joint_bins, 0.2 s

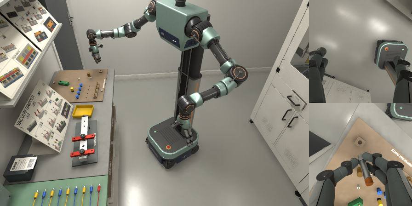R joints 21 43 67 -138 94 63, 483 -552 131, 0 3 -100, -20 98 3, 8, tips 0 -13 145, 12 12 146, -12 13 146. L joints -13 64 100 -118 81 -81, 379 503 138, 0 0 -100, 0 -100 0, 126, tips 0 75 145, 12 -74 147, -12 -74 147. Torso joints 880. Base. Camera 925 1044 1046, -41 -62 -66, -84 54 1

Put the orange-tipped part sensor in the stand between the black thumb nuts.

128 128 128 128 128 128 0 128 128 128 128 128 128 128 128 128 129 127 128 128 128 128 255 128 128 128 128 128 128 128 128 128 128 128 128 128
